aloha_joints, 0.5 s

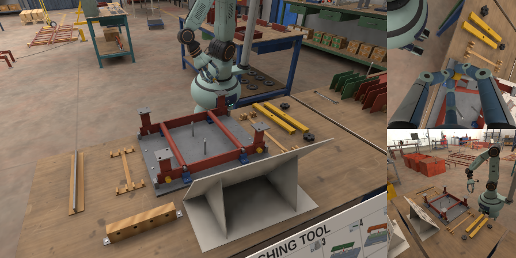R joints 69 -3 142 34 66 -89, 157 -143 188, 27 46 -85, 96 -13 23, 9, tips 0 -3 144, 16 6 145, -15 6 146. Torso joints 279. Base. Camera 1166 -642 676, -76 28 -58, 37 93 -4
[1.212, -0.049, 2.471, 0.598, 1.149, -1.547, 0.06, 0.000, -0.003, 0.144, 0.016, 0.006, 0.145, -0.015, 0.006, 0.146, 0.279, 0.000, 0.000, 0.000]

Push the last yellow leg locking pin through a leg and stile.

[1.199, 0.179, 2.514, 0.679, 0.978, -1.707, 0.00, 0.000, 0.001, 0.141, -0.002, 0.002, 0.136, 0.004, 0.002, 0.136, 0.279, 0.000, 0.000, 0.000]
